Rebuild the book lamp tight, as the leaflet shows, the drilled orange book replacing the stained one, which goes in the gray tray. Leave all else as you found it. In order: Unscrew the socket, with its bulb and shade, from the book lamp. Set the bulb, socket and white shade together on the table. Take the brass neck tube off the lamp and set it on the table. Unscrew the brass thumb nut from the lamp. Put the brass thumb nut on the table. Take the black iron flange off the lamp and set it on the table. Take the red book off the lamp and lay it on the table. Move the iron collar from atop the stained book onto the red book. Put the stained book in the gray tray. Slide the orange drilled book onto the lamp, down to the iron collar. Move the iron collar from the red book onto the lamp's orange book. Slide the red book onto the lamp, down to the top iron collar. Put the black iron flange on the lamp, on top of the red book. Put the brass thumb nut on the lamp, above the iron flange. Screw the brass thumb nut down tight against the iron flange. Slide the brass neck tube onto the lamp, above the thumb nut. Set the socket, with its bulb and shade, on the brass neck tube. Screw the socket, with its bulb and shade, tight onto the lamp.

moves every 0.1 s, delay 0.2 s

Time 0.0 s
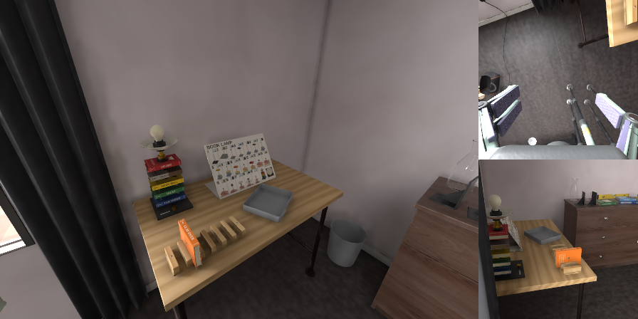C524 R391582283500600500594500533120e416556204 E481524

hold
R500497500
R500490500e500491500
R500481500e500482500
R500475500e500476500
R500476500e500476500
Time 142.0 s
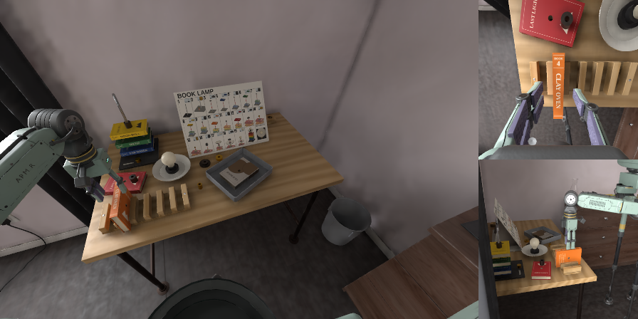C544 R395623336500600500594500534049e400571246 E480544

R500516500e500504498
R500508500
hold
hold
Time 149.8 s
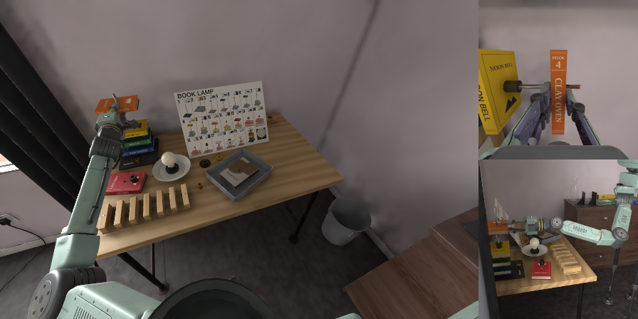C544 R376594412469499595500400499022e411617268 E480544

R501504500
hold
R500500500
R500500500
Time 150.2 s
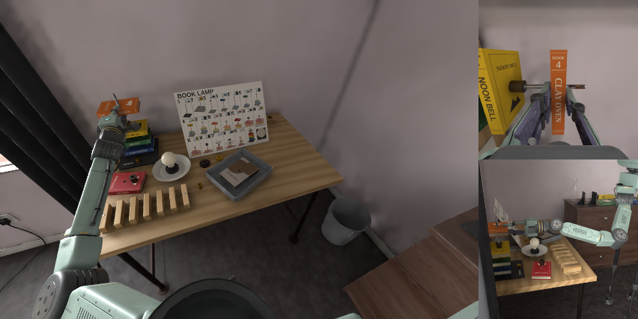C544 R376597412469499595500400499022e411618268 E480544

hold
R500501500
R500508500
R500516499
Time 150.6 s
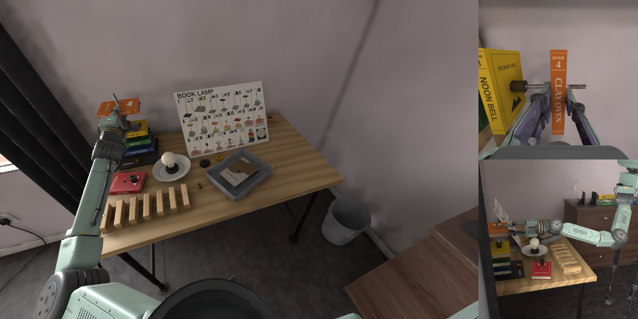C544 R376597412469499595500400499022e412619268 E480544

R500523500e505512498
R500525500
R500522500
R500518500
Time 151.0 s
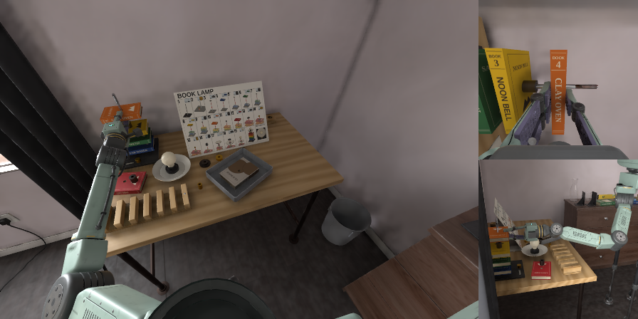C544 R376605412469499595500400499022e414623267 E480544

R500512500
R500508499
R500503499
hold
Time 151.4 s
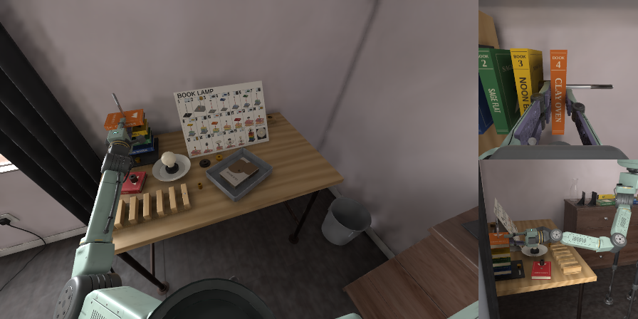C544 R376611412469499595500400499022e415626267 E480544

R500501500
hold
R500501500500500500510
R500501500500500500509
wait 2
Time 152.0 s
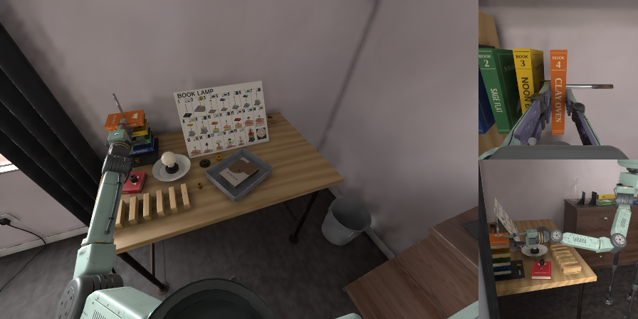C544 R376611412469499595500400499024e416627267 E480544

hold
hold
R500500499
R502500492
R505500484499500500500
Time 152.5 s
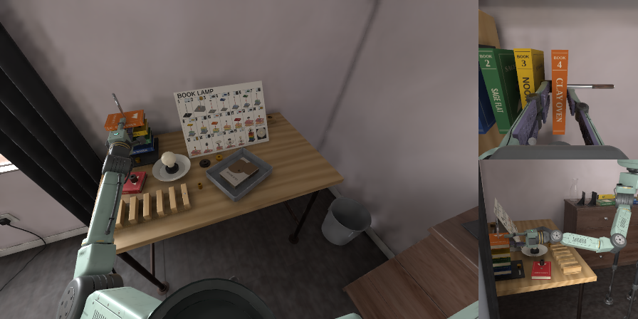C544 R376612412469499595500400499031e416627267 E480544

R508499477498500499500
R510497475495500498503
R513493471486500495500e477470468
R517489466477501493505e465440467
